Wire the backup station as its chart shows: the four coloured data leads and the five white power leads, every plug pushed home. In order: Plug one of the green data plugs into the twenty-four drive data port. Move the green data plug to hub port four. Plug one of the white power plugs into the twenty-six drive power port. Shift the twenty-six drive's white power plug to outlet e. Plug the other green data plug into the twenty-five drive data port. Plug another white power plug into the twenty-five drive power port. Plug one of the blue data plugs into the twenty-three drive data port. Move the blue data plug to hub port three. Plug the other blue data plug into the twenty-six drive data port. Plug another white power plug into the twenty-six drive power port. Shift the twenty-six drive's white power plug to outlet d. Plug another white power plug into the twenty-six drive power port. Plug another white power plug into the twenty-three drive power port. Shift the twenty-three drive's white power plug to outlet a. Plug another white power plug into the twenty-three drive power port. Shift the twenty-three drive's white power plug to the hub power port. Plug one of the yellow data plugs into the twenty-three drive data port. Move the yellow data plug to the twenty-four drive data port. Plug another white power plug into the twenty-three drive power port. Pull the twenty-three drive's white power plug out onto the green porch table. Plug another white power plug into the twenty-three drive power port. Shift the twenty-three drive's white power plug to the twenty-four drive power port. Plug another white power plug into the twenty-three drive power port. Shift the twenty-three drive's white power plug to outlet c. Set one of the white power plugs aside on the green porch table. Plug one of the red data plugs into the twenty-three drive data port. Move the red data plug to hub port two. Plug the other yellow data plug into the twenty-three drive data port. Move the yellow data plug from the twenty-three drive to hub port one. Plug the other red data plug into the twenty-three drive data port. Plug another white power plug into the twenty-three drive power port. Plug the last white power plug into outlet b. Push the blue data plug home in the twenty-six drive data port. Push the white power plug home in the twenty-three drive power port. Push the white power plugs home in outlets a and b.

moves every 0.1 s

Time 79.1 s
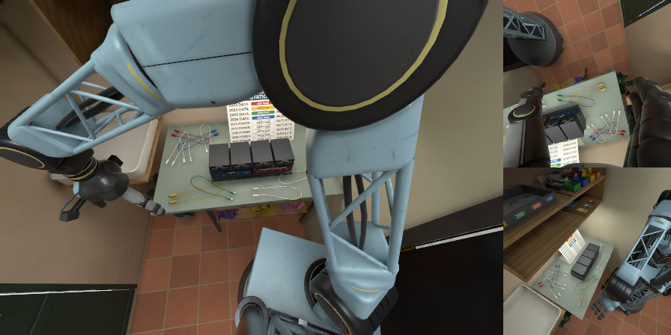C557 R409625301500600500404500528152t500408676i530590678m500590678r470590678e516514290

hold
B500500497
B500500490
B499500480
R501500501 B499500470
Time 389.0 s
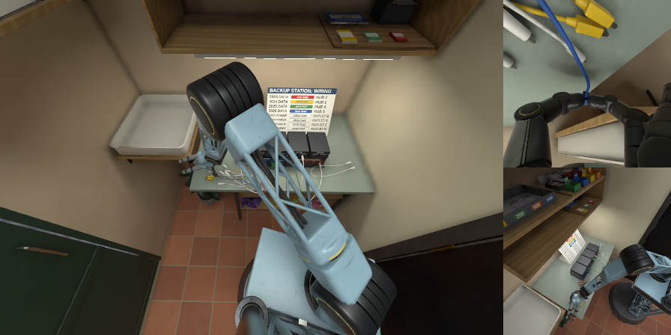C557 R428710401455579542416478451003t500484658i530627655m500510658r470626656e487554324

R504490498499500504500
R509480497497501509500
R516468497495502514500e544478515
R518462496495502518500
R520455495495502521500
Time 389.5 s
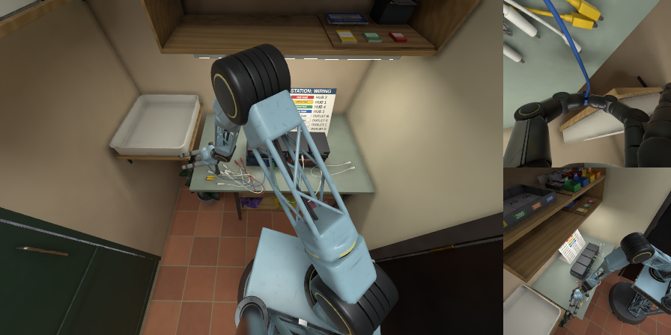C557 R433699399443572540419462455003t500484658i530626655m500510658r470626656e501546328

R525450495495502522500
R531445495495502523500
R536445493495502523500
R542447493496502523500e556480498
R547450494497501522500e551483496
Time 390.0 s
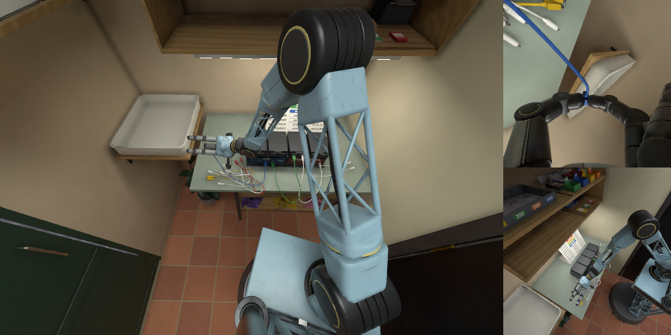C557 R448672396422550539438431463003t500484658i530626655m500510658r470626656e530533329

R551454494497501521500
R554457494497501520500
R556459494496502519500
R556459494497501518500
R556461493497501516500
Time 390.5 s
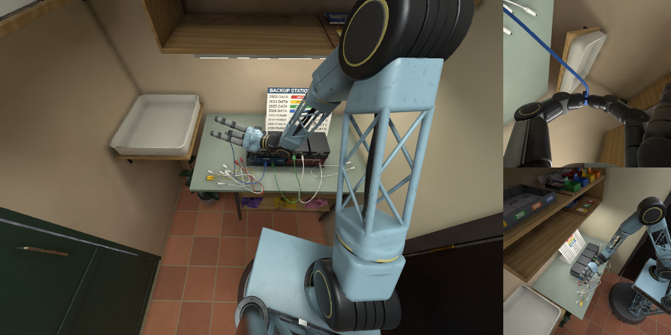C557 R475650393412524540462413469003t500484658i530626655m500510658r470626656e553526325

R558464492497501515500
R561472491497502514500
R565484489497502513500
R567497488496502512500
R567508487496501511500e537517514
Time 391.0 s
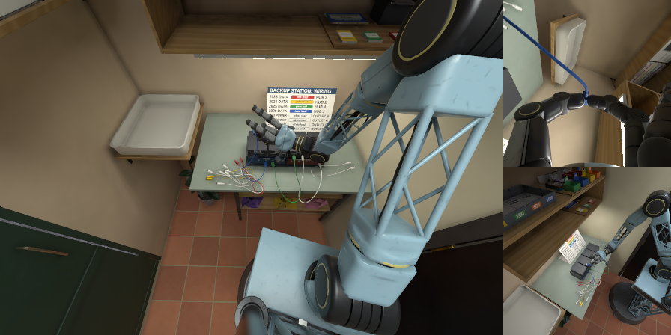C557 R506638388410507543481405476003t500484658i530626655m500510659r470626656e572524321

R567516486496501510500
R566520485496502509500
R566520484496503508500
R565520484496503507500
R564522485495503506500
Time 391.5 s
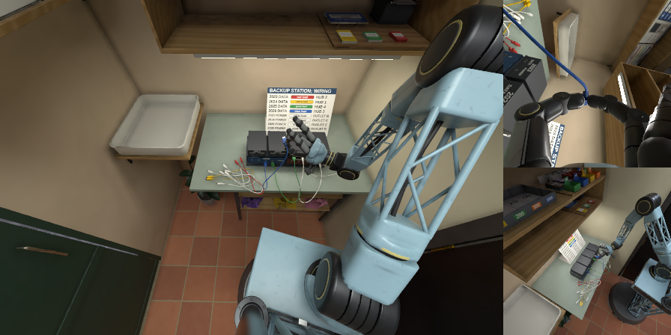C557 R539646380412497547494402483003t500484658i530626655m500510659r470626656e592535328

R563527487495503505500
R560533490495503504500
R555541494495503503500e538540515
R550547498495504503500e536546517
R545553501495504502500
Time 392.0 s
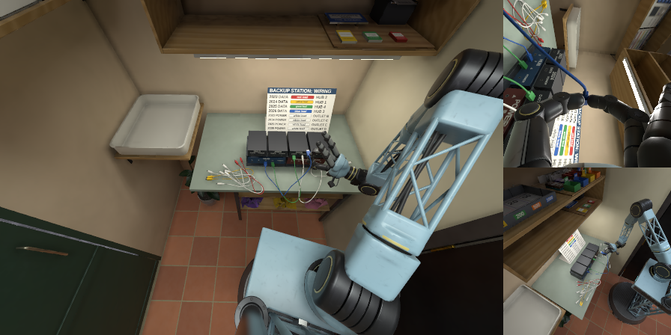C557 R566662376415496552500400491003t500484658i530626655m500510659r470626656e612553334

R540554504495505501500
R535553507496505501500
R528548511496504501500
R521541516497504500500
R512531520497503499500
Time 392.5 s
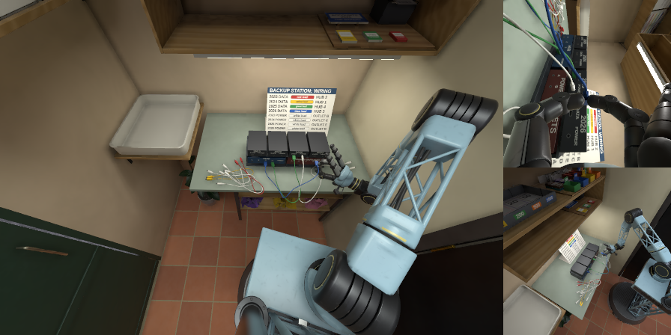C557 R584688380418497558503400498003t500484658i530626655m500510659r470626656e626578340

R505522521
R501514518
R500507509
hold
hold
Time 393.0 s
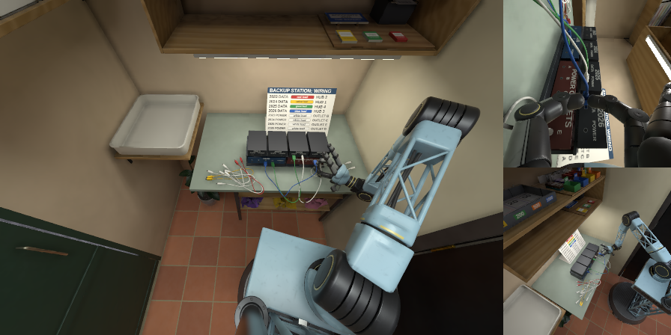C557 R587696388419498559502400500003t500484658i530626655m500510659r470626656e626584343

R500499500500501500500
hold
R500500500
hold
hold
R501499507500500499500
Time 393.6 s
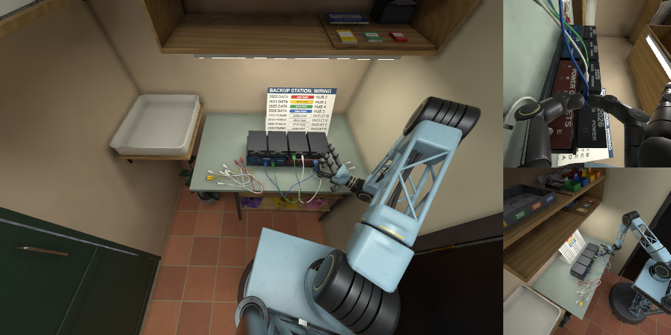C557 R587696388420498560502400500003t500484658i530626655m500510659r470626656e626584343

R501498513500500498500
R501498512
hold
R500500500501500500500
hold
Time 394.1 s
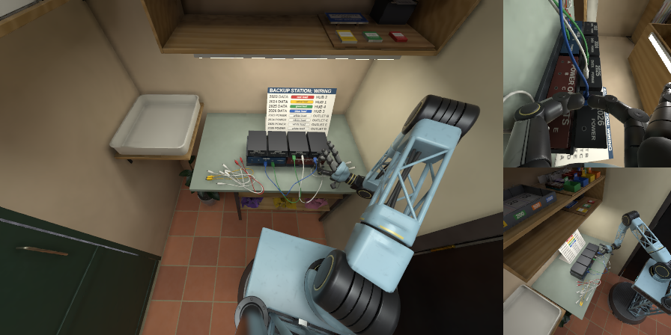C557 R587696392420500560500400500003t500484658i530626655m500510659r470626656e625583343

hold
hold
R500500501499500500500
R499500503
R499500504
R499500504
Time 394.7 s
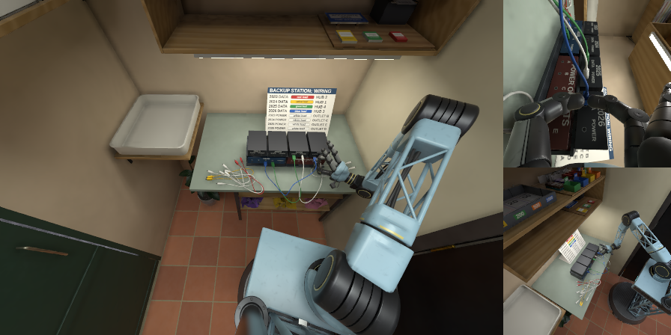C557 R587696393420500560500400500003t500484658i530626655m500510659r470626656e625583343

R500500506
R500500507
R500501506500500499500
hold
hold
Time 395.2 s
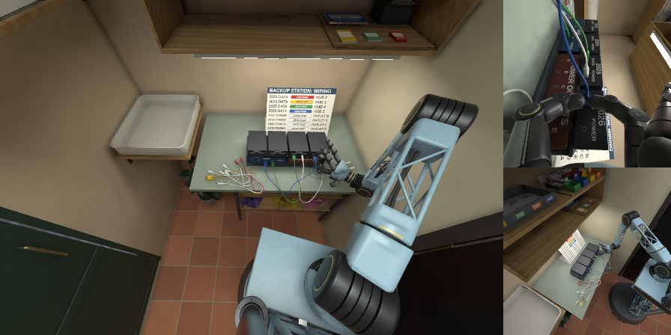C557 R587696394420501560500400501003t500484657i530626655m500511659r470626656e624582344

R500501504
R500501506
R500501507
R500501509
R499501510
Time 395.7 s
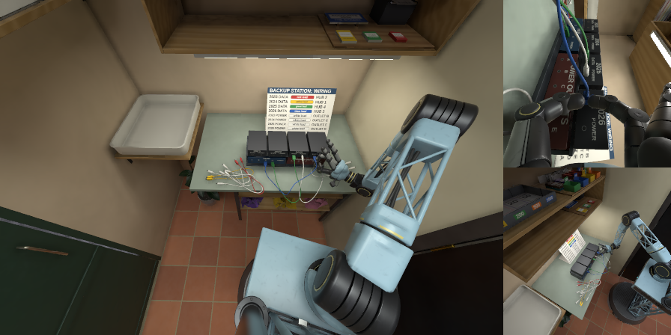C557 R587696395420500560500400501004t500484657i530626655m500511659r470626656e624583344

R499501510
R499501511
R499501512
R498501512
R499500512
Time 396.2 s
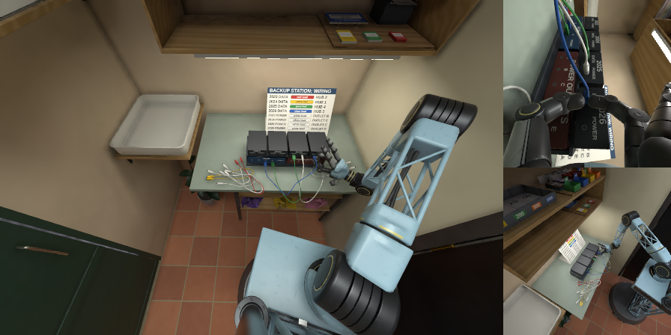C557 R587696396420501561500400501004t500484657i530626655m500511659r470626656e624583344

R499501513
R499501513
hold
R498500508
R498500505
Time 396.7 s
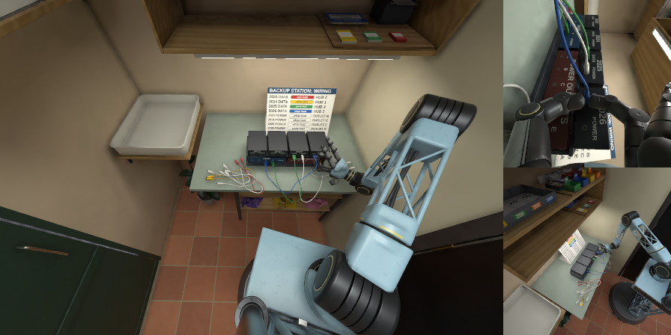C557 R587696397421501561500400501004t500484657i530626655m500511659r470626656e624583344

R498500501
R498500500
R498501500501499500500
hold
hold
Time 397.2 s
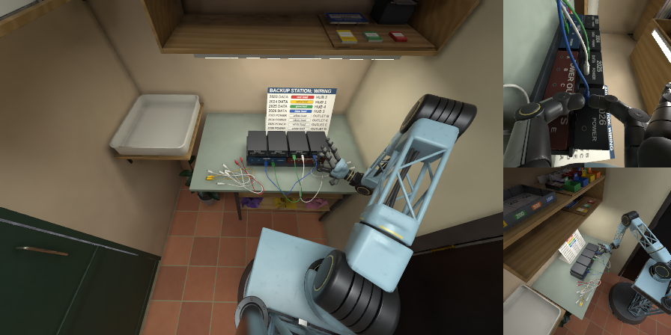C557 R587696397421500561500400501003t500484657i530626655m500511659r470626656e624583344

hold
hold
Rt500497501i500498501m500506501r500499501
Rt500493501m500511501
R499500500t500489501i500499501m500515501
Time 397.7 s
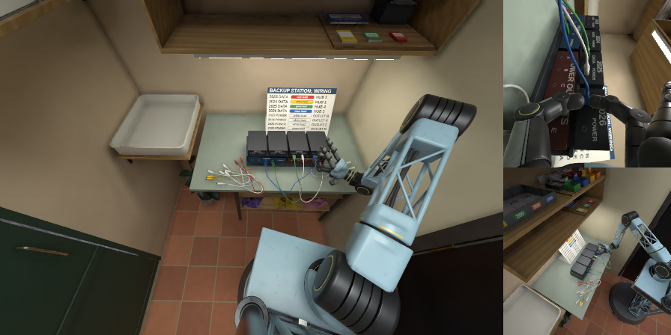C557 R587696397420500560500400500008t500483658i530624657m500514659r470625656e624583344

Rt500489501m500513501
Rt500491500m500504500
Rt500494500m500498500
hold
Rt500498500
